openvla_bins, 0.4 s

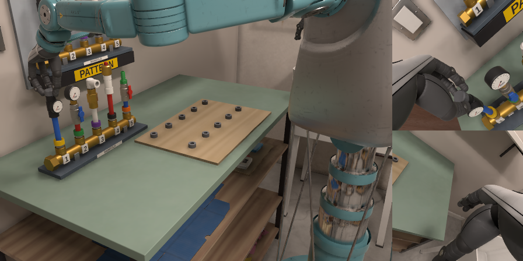R 423 -338 1351, 1 91 42, -64 -32 70, 96, tips 15 -12 123, 21 106 124, 4 106 125. L -373 -104 936, 2 90 44, 86 21 -46, 18, tips 14 -27 124, 26 -58 125, 4 -63 126. Base. Camera 529, -1 -91 -42

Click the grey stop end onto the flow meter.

128 128 128 128 128 128 255 128 128 128 128 128 128 128 128 128 176 116 92 128 128 128 95 129 133 128 126 117 128 128 121 128 128 128 128
